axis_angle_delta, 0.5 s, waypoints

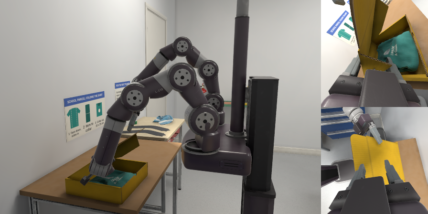R 447 7 302, 18 50 -85, 98 -4 19, 58. L 482 121 170, 42 -85 -31, -56 2 -83, 69. Base. Camera -45 1015 580, 29 -94 -16, -96 -29 0

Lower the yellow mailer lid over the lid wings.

right position: -0.1 2.3 -0.5; gripper: 6.1
left position: 0.0 0.0 0.0; rotation: -0.61 0.68 0.40 0.2; gripper: 6.1
base: 0.0 0.0 0.0
